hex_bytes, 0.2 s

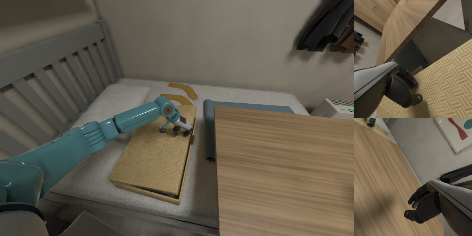R 658 370 67, 18 98 12, -10 -10 99, 16, tips 15 31 125, 21 63 125, 4 62 126. L 20 549 430, -17 97 15, -98 -16 -8, 26, tips 15 -26 124, 21 -68 125, 4 -67 125. Base. Head 22 45. Camera 758, 0 71 71, 100 0 0

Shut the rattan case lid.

800800800800800800D328008008008008008008008008008227BE874800800800B9C800800800800800800800800800800800800800800
